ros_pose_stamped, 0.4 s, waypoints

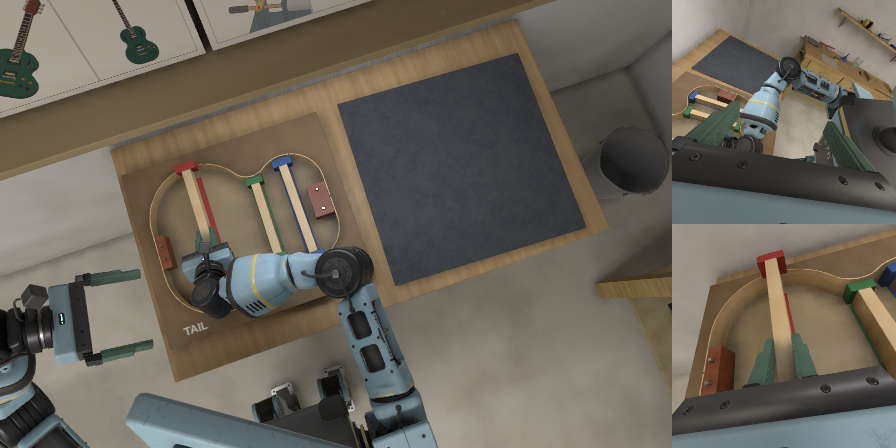R 601 32 89, 80 0 -59, -1 -100 0, 22. L 431 90 477, -10 -90 -42, -97 0 23, 110. Base. Camera 331 -211 1271, 16 -6 -99, -33 -94 0
right_pose: {position: {x: 0.6006, y: 0.0324, z: 0.0890}, orientation: {x: 0.893, y: -0.003, z: 0.451, w: 0.000}}
right_gripper: {position: 0.0217}
left_pose: {position: {x: 0.4314, y: 0.0896, z: 0.4772}, orientation: {x: 0.636, y: -0.553, z: 0.305, w: 0.443}}
left_gripper: {position: 0.1100}
base: {forward: 0.0000, left: 0.0000, turn_left: 0.000}

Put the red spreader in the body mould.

right_pose: {position: {x: 0.5998, y: 0.0321, z: 0.0790}, orientation: {x: 0.897, y: -0.003, z: 0.442, w: 0.002}}
right_gripper: {position: 0.0000}
left_pose: {position: {x: 0.4311, y: 0.0896, z: 0.4773}, orientation: {x: 0.636, y: -0.553, z: 0.305, w: 0.443}}
